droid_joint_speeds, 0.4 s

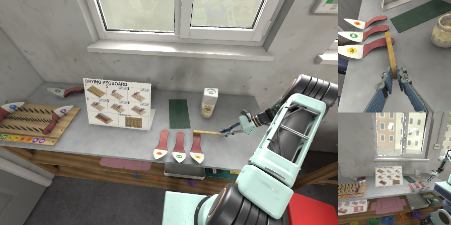R joints 35 67 -2 79 38 72 32, 484 -133 44, -3 72 -70, 100 -2 -6, 13. Torso joints 404. Base. Head 6 49. Camera -2 143 757, 66 7 -75, 10 -99 0

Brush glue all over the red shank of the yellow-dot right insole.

[0.42, -0.30, 0.16, 0.86, 0.21, -0.55, -1.00, 0.93, -0.001, 0.000, 0.000, 0.000, 0.00, 0.00]
